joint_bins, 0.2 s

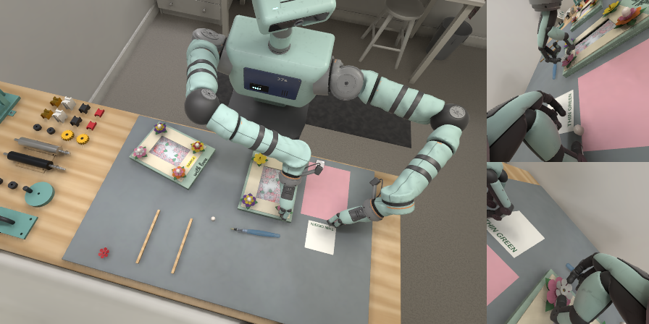R joints 120 14 -96 88 -137 88 -99, 489 139 45, 0 0 -100, 100 0 0, 12, tips 14 21 91, 15 55 92, 6 36 55. L joints 55 95 -52 109 133 -55 -28, 478 322 30, -1 0 -100, -50 87 0, 29, tips 13 -11 91, 13 -68 92, 5 -37 62. Torso joints 176. Base. Camera 814 55 911, -46 -8 -88, -25 97 4

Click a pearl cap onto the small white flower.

128 128 128 128 128 128 128 0 128 128 128 128 128 128 128 128 128 124 125 126 130 119 136 127 65 129 123 128 128 132 128 128 128 128 128 128 128 128
